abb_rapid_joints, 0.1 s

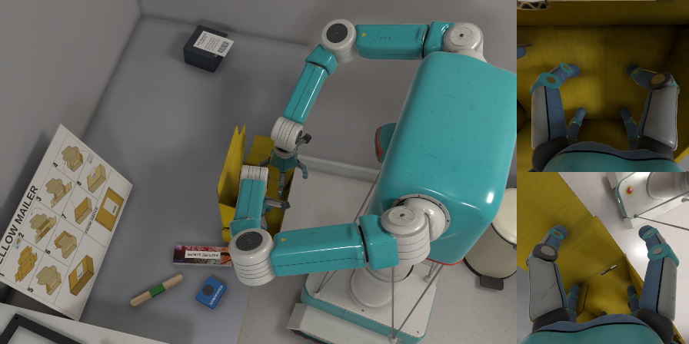R joints 76 15 -92 83 77 -69 -21, 390 6 820, 0 1 -100, -30 95 0, 124, tips 0 -68 123, 68 0 123, 0 69 123, -67 0 123. L joints 69 42 -91 99 74 -66 38, 415 170 815, 0 0 -100, -81 59 0, 87, tips 0 50 123, 50 0 123, 0 -50 123, -50 0 123. Torso joints 494. Base. Camera 145 850 2283, 18 -48 -86, -92 -38 2
T_ROB_R: MoveAbsJ [76.2,14.9,-92.0,83.1,76.8,-69.4,-21.3], vmax, fine, tool0;
T_ROB_R: g_MoveTo 123.6;
T_ROB_R: Set_thumb [0.0,-67.7,123.2];
T_ROB_R: Set_index [67.9,0.0,123.2];
T_ROB_R: Set_middle [0.0,69.2,122.6];
T_ROB_R: Set_ring [-67.5,0.0,123.4];
T_ROB_L: MoveAbsJ [69.1,42.5,-91.2,98.6,73.7,-66.2,37.9], vmax, fine, tool0;
T_ROB_L: g_MoveTo 86.8;
T_ROB_L: Set_thumb [0.0,50.0,122.7];
T_ROB_L: Set_index [49.9,0.0,123.1];
T_ROB_L: Set_middle [0.0,-50.2,123.2];
T_ROB_L: Set_ring [-50.0,0.0,123.3];
Set_torso [494.5];
Set_base [0.0,0.0,0.0];

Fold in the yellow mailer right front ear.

T_ROB_R: MoveAbsJ [76.1,15.3,-91.9,82.7,77.1,-69.4,-22.1], vmax, fine, tool0;
T_ROB_R: g_MoveTo 122.6;
T_ROB_R: Set_thumb [0.0,-67.7,123.3];
T_ROB_R: Set_index [67.9,0.0,123.3];
T_ROB_R: Set_middle [0.0,68.7,122.2];
T_ROB_R: Set_ring [-67.4,0.0,123.5];
T_ROB_L: MoveAbsJ [68.3,41.7,-91.8,97.3,73.2,-65.5,37.6], vmax, fine, tool0;
T_ROB_L: g_MoveTo 87.4;
T_ROB_L: Set_thumb [0.0,50.1,122.6];
T_ROB_L: Set_index [56.9,0.0,123.5];
T_ROB_L: Set_middle [0.0,-50.4,122.8];
T_ROB_L: Set_ring [-53.7,0.0,123.8];
Set_base [-0.2,0.0,0.0];
